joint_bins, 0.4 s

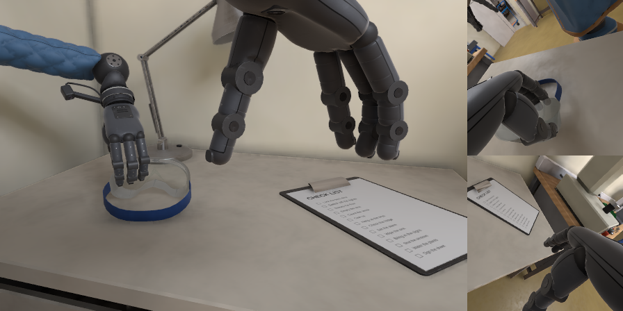R joints 141 2 -95 112 -91 85 -70, 425 75 200, 0 0 -100, 100 0 0, 96, tips 17 -13 122, 29 106 124, 6 107 125, -18 107 121. L joints 80 114 -80 109 133 -76 -95, 299 509 50, 0 0 -100, -18 98 0, 33, tips 17 -22 123, 26 -71 124, 6 -72 124, -15 -73 121. Torso joints 206. Camera 295 -149 257, 33 91 -26, 94 -34 1

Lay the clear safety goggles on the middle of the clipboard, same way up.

128 128 128 128 128 128 128 255 128 128 128 128 128 128 128 128 128 128 128 128 130 128 149 128 131 112 143 46 128 128 128 128 128 128 128 128 128 128 128 128 128
